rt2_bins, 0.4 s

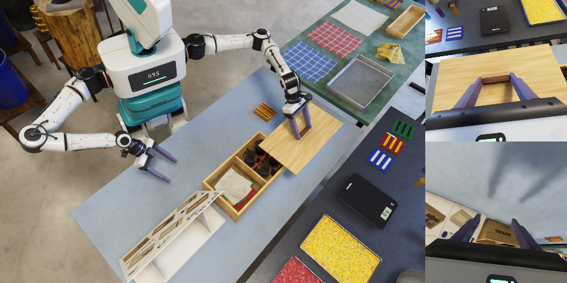R 425 -76 79, 47 53 -71, -74 67 0, 90. L 570 527 173, 55 17 -82, 29 -96 0, 80. Base. Camera 998 -220 1211, -46 28 -84, 48 88 4

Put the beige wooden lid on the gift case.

0 128 128 128 128 128 128 77 129 87 128 128 128 128 114 128 128 128
